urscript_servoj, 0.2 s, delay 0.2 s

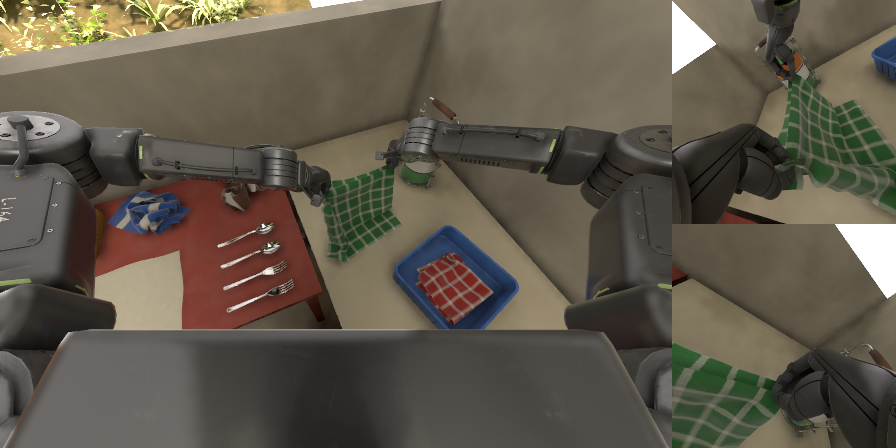R joints 87 42 -106 100 46 -58 75, 584 -160 982, 1 -1 -100, 100 1 1, 0, tips 14 39 101, 20 45 104, 5 46 104, -9 36 47, -18 35 43. L joints 89 37 -110 115 45 -50 65, 484 41 978, 0 0 -100, -84 54 0, 0, tips 13 -36 102, 19 -48 104, 5 -48 104, -8 -36 47, -18 -35 43. Torso joints 807. Base. Head 0 60. Camera 122 0 1460, 50 0 -87, 0 -100 0
servoj([1.5207, 0.7375, -1.8446, 1.7530, 0.8063, -1.0150, 1.3144]) # right
rq_move(255) # right
set_thumb([0.014, 0.039, 0.101]) # right
set_index([0.020, 0.045, 0.104]) # right
set_middle([0.005, 0.046, 0.104]) # right
set_ring([-0.009, 0.036, 0.047]) # right
set_little([-0.018, 0.035, 0.043]) # right
servoj([1.5544, 0.6395, -1.9227, 2.0127, 0.7842, -0.8799, 1.1414]) # left
rq_move(255) # left
set_thumb([0.013, -0.036, 0.102]) # left
set_index([0.019, -0.048, 0.104]) # left
set_middle([0.005, -0.048, 0.104]) # left
set_ring([-0.008, -0.036, 0.047]) # left
set_little([-0.018, -0.035, 0.043]) # left
set_torso([0.807])
set_base([0.000, 0.000, 0.0000])
set_head([0.0000, 1.0459])

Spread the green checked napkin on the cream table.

servoj([1.4662, 0.6603, -1.8425, 1.6033, 0.7953, -0.9477, 1.2881]) # right
set_thumb([0.014, 0.048, 0.097]) # right
set_index([0.018, 0.041, 0.102]) # right
set_middle([0.005, 0.040, 0.101]) # right
set_ring([-0.009, 0.036, 0.046]) # right
servoj([1.4932, 0.6113, -1.9315, 1.8904, 0.7598, -0.8149, 1.1156]) # left
set_thumb([0.015, -0.047, 0.098]) # left
set_index([0.018, -0.042, 0.102]) # left
set_middle([0.004, -0.041, 0.101]) # left
set_ring([-0.008, -0.035, 0.048]) # left
set_base([0.000, 0.000, 0.0002])
set_head([0.0022, 1.0456])
